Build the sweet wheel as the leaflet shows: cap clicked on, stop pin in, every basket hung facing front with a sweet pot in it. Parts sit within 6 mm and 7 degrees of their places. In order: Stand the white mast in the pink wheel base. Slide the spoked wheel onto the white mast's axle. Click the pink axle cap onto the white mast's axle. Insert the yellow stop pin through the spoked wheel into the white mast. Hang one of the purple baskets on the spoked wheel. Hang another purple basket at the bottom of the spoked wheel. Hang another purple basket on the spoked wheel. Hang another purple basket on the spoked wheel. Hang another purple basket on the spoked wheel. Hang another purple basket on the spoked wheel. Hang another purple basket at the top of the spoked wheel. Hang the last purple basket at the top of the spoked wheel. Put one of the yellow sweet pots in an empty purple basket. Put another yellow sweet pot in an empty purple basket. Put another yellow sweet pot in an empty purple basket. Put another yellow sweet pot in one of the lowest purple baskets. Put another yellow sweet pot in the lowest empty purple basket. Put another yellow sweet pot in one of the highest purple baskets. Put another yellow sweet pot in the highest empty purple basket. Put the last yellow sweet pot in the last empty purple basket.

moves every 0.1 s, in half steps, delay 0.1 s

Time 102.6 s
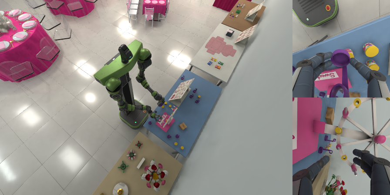C564 R545903363582503442521406525058t500462645i512537646m488537646e426847392 L557918425506598480591503542041t500529645i512471646m488471646e482845493

R373448403466502551500 L559516329498518501500
R367452400473506551500 L556518343499514503500
R361456399479510549500 L552516367502510503500
R358458401484512549500 L544508402502506503500
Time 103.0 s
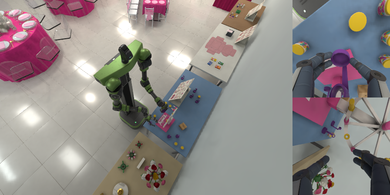C564 R527895348580514441545421542058t500462645i512537646m488537646e409845393 L566920400505597478594503533041t500529645i512471646m488471646e497847475

R356460405488514548500 L537502436
R364464414492514543500 L527498464
R377468424496516538500
R404474443497514528500 L507498496500500500500
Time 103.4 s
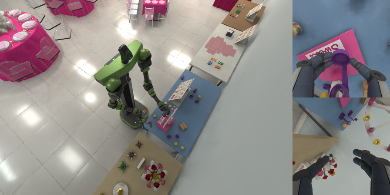C564 R505890333571529436565438544059t500462645i512537646m488537646e397842401 L572921387502598479595504531041t500529645i512471646m488471646e506845462

R431480459497510521500
R456488476499508513500
R477492486
hold
